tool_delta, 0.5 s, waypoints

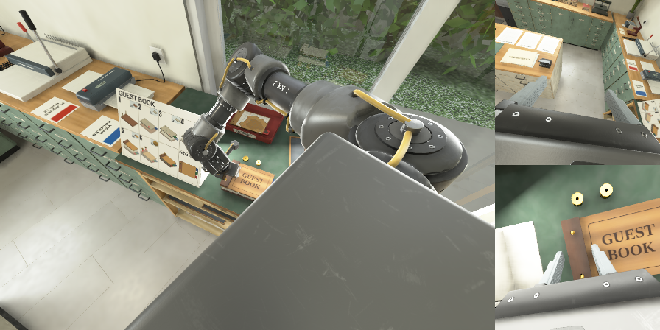R -71 699 439, 15 92 36, 92 0 -38, 52. L -641 130 -236, -75 56 36, 44 0 90, 110. Base. Head -46 56. Camera 755, 0 83 56, 100 0 0

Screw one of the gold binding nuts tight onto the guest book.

R528509469500495488490 L500500500 B500500500 E501500
